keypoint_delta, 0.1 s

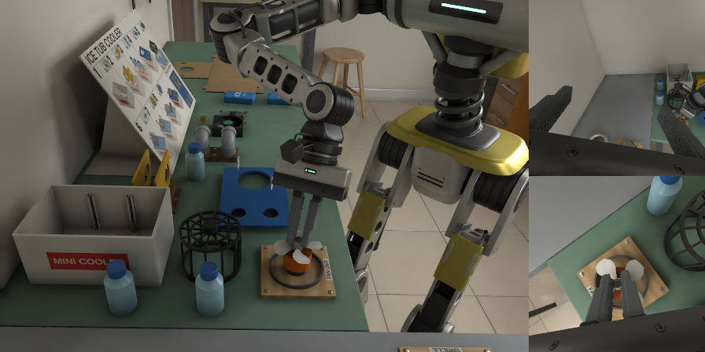R 70 440 515, -18 89 -43, -92 0 38, 12. L 384 38 406, -90 29 -34, -19 43 88, 110. Base. Camera 518, 2 54 84, 100 -4 0

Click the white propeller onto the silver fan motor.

R498499499491501507513501498 L499500499 B500500500
